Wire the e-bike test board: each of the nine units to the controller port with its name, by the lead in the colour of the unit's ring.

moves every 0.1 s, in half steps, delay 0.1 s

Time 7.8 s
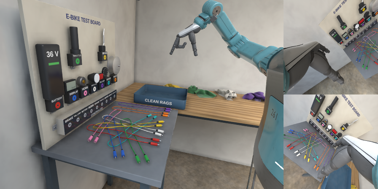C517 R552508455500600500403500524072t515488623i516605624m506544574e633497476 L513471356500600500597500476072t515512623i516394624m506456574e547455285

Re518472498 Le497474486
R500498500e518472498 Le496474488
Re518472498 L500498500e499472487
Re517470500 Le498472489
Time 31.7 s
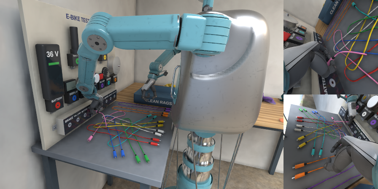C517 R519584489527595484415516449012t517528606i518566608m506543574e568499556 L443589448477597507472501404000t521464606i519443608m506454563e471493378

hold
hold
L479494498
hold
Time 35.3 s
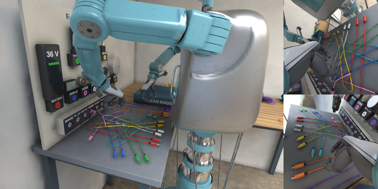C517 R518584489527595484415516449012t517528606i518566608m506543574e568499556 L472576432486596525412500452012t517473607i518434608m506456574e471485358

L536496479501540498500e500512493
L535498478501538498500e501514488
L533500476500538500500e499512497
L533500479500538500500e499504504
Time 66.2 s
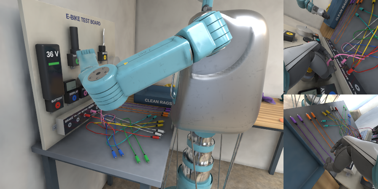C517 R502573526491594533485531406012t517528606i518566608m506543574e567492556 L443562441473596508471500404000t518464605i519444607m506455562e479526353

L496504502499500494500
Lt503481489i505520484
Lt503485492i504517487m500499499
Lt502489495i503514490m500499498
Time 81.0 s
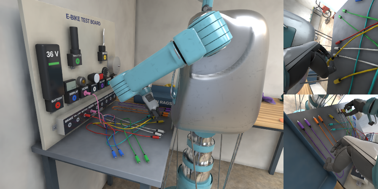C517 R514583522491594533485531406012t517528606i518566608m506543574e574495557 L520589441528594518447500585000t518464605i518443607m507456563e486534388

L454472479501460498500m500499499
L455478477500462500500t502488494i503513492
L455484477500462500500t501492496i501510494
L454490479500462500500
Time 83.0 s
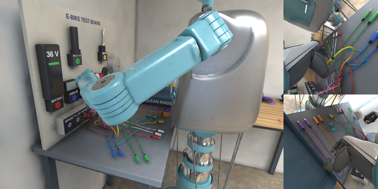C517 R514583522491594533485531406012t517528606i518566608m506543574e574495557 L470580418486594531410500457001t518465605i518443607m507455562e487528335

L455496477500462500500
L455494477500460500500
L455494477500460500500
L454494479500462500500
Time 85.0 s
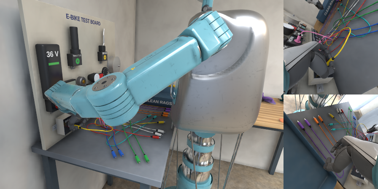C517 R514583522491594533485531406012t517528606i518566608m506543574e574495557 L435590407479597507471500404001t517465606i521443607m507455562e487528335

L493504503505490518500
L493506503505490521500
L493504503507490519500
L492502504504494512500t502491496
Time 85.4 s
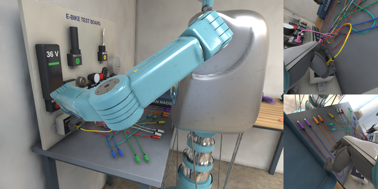C517 R514583522491594533485531406012t517528606i518566608m506543574e574495557 L434590407466594508478501402001t517465606i521443607m507455562e490530331

L491500503
L491500503
L492500502
L493496500
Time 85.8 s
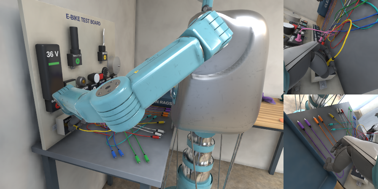C517 R514583522491594533485531406012t517528606i518566608m506543574e574495557 L432590408464593508479500402001t518465606i521443607m507455562e490530332

L492492502
L492490502t502490496i500511493
L491490499t503487494i501513491
L491492499t503485492i501515489
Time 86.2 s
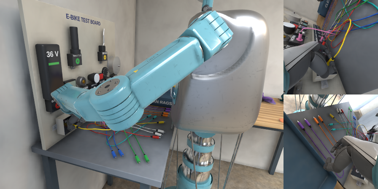C517 R514583522491594533485531406012t517528606i518566608m506543574e574495557 L431589408464593508479501402001t518465606i519442608m507455562e490529332

Lt503483490i502517487
L492496497t503481489i505519485
Lt503479488i505521483
hold
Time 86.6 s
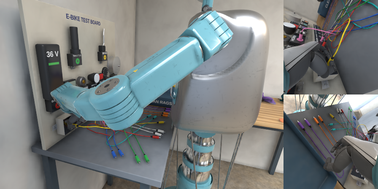C517 R514583522491594533485531406012t517528606i518566608m506543574e574495557 L431589409464593508478500402000t518464605i519442608m507455562e489529333

L491498496
L489500495
L486500495
L483498496
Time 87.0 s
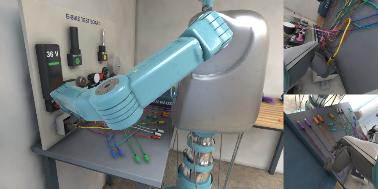C517 R514583522491594533485531406012t517528606i518566608m506543574e574495557 L430590408464593508478500402000t519463605i519442608m507455562e489530333

L476494496
L475492495t503481490
L477492494
hold
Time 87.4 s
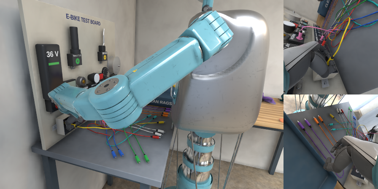C517 R514583522491594533485531406012t517528606i518566608m506543574e574495557 L429590408465593508478500403000t519463605i519442608m507455562e489530334

Lt502480488i504521485
hold
L482494495
L491496496
L501498498
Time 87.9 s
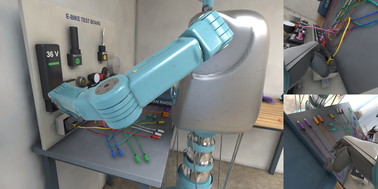C517 R514583522491594533485531406012t517528606i518566608m506543574e574495557 L429589408464593508478500402000t519462605i519442608m507455562e489530334

L504500498
L506502499
L503500499
L500500500t503485491i503517489
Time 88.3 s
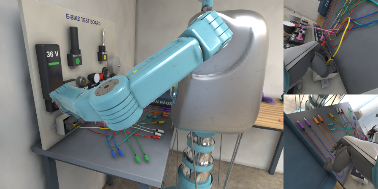C517 R514583522491594533485531406012t517528606i518566608m506543574e574495557 L430590408464593508479500402000t517462605i519442608m507455562e489530333

Lt501495497i501506497
Lt500501500i500500501
Lt500501500i500499500
Lt500501500i500498500
Lt500502500i500498499
Lt500505501i499494499m500501502
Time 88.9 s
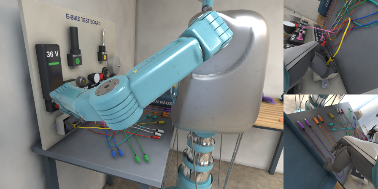C517 R514583522491594533485531406012t517528606i518566608m506543574e574495557 L430589408464593508479500402002t517465605i519439608m507455562e489530333

Lt500508501i499493499m500501506
Lt500505501i499495500
Li499499500m500500506
R501500496499498502500 L501496498m500500506
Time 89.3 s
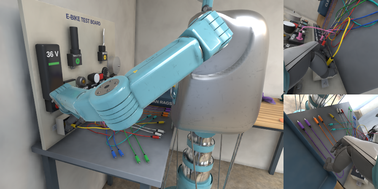C517 R514583522491594533485531406012t517528606i518566608m506543574e574495557 L430590408464593508479500402012t517472606i518433608m507456568e489530333

R502494472494492505500 L511484495i500501500m500500505
R507488444488484511500 L522470493500498500500m500500504
R510484422482480516500 L535462488500490500500
R510482410478478519500 L541466482500480500500
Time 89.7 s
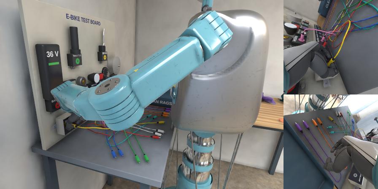C517 R514581514484595526491525403012t517528606i518566608m506543574e575496557 L433585407463593508480500402012t517472607i517434608m507456574e491527328

R510482407478476519500 L541480479498472499500
R509482412477478516500e488502499 L538492480499466497500
R508486428479482513500 L537496481501462498500
R507490447486488510500 L537498481501462498500
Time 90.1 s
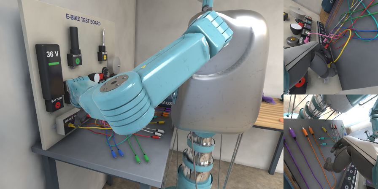C517 R516577493468595505506507400012t517528606i518566608m506543574e574497557 L442581402463593498506500400012t517472607i518434608m507456574e497525319

R505494472492494504500 L537500481501462498500
L535502480500462500500
L535502480500464500500
L533502479500464500500e523508487
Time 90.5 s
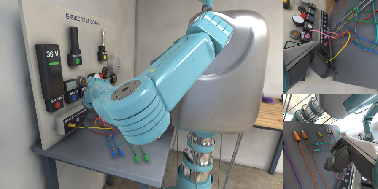C517 R516576489466594501509504400012t517528606i518566608m506543574e573497557 L449581398465593489529500404012t517472607i518434608m507456574e503527315

L533502479500462500500e520510492
L535502480501462498500
L537504481501462498500
L535504480500462500500t500503500i500497500
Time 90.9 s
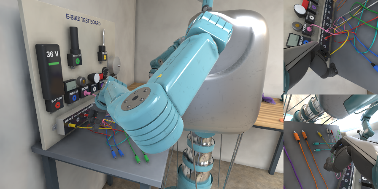C517 R516577489466594501509504400012t517528606i518566608m506543574e573497557 L458582393471593480557500418012t517472607i518434608m507456574e508530313

L535506480500462500500t499509501i499492500
L535506480500464500500t498512502i498487502
L535506480500464500500t497516510i498484511
L535506480500462500500t499515515i499486517
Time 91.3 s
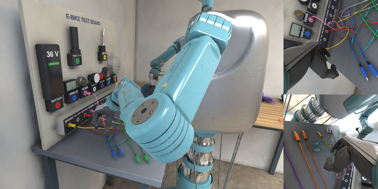C517 R516577489466594501509504400012t517528606i518566608m506543574e573497557 L465583389476593474575501434026t516482608i516424609m507456574e512535314

L537506481500462500500t500512514
L537508481498464499500t501507508i500496506
L537510481499464497500t502503503i500498502
L535508480501462498500t500501501
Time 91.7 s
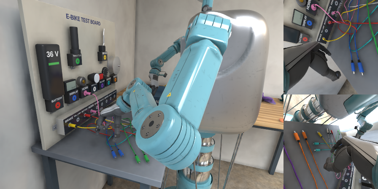C517 R516577489466594501509504400012t517528606i518566608m506543574e573497557 L474585384486594468592500460048t516496624i515410625m507456574e517541317

L535508480500462500500i500499500
L537510481500464500500e519524518
L537512481500464500500
L535512480500464500500
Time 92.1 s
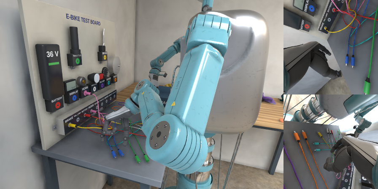C517 R516576489466594501509504400012t517528606i518566608m506543574e573497557 L481586380494594466599501483048t515497625i515410625m507456574e522547320

L535512480498462499500
L534512482500462500500
L535512485500464500500e566540530
L534512482500466500500e603550544
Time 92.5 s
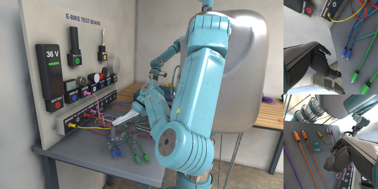C517 R516577489466594501509504400012t517528606i518566608m506543574e573497557 L489589376503594467599501511048t515497625i515410625m507456574e530553325

L532512481498468499500e601542544
L526510484498474499500e575526536
R498500499 L513506492499486502500e540512520
L504502498499496502500
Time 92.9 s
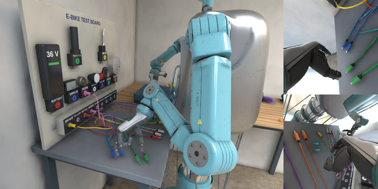C517 R516577489466594501509504400012t517528606i518566608m506543574e573497557 L495591373511594468595500532048t515497625i515410625m507456574e547559332

hold
hold
L499514509497498498500e509510523
L496530517492498497500e517518543
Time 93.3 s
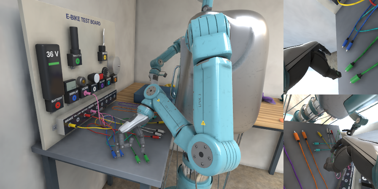C517 R516576489466594501509504400012t517528606i518566608m506543574e573497557 L495593374512593466594500533048t515497625i515409625m507456574e547560334

L497538519491496496500e522520549
L496540517492498497500e523514545
L498534511e523508530
L501524503498500499500e520504516
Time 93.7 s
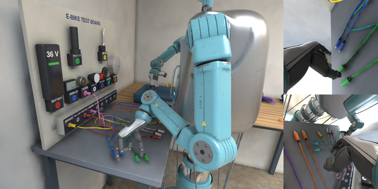C517 R516577489466594501509504400012t517528606i518566608m506543574e573497557 L495601377514591462594500534048t515497625i515410625m507456574e552563343

L511512502e521502512
L517502507e525500512
L522500507e528498512
L523498509e530498513
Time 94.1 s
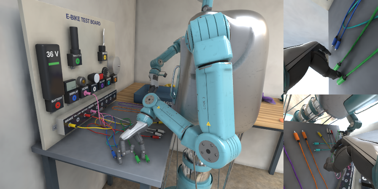C517 R516576489466594501509504400012t517528606i518566608m506543574e573497557 L498601378515591462594499534048t515497625i515409625m507456574e557564346

L523500509e530498513
L520500509e525498512
L514500505e517498507
hold
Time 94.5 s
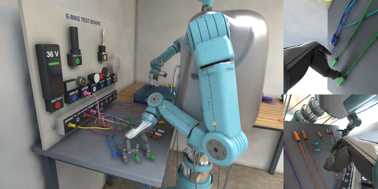C517 R516577489466594501509504400012t517528606i518566608m506543574e573497557 L502601379514591462594499534048t515497625i515409625m507456574e563563348

L500500500
Lt500500499i500503496
Lt500495494i500509488
Lt501489486i501512483
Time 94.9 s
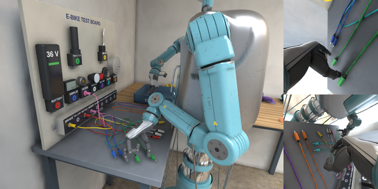C517 R516577489466594501509504400012t517528606i518566608m506543574e573497557 L502601379514591462594499534041t516493622i515418618m507456574e563563348

L498500499t500489484i501510487
Lt500491487i501509493
Lt501490494i501509499
Lt501491498i501505500
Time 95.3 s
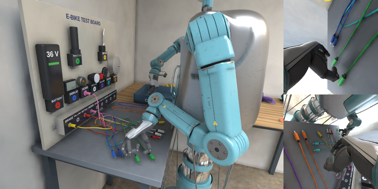C517 R516577489466594501509504400012t517528606i518566608m506543574e573497557 L502601379514591462594499534024t516481607i517428608m507456574e563563348

Lt501495499i501505500
Lt500497500i500501500
Lt500499499i501506498m500500499
Lt500501500i500502500m499500500
